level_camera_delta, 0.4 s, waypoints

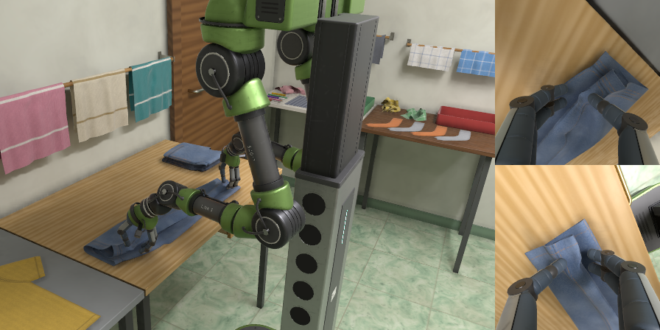R -45 791 1582, -10 99 5, 56 10 -82, 30, tips 0 -24 146, 12 23 147, -12 23 147. L -306 792 1132, -26 95 14, -96 -27 2, 30, tips 0 24 145, 12 -23 147, -12 -23 147. Base. Camera 1631, 2 41 91, 100 -5 0

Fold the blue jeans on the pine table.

R511419565494507489499t500499500i500500500m500500500 L452418449486489468501t500500500i500500500m500500500
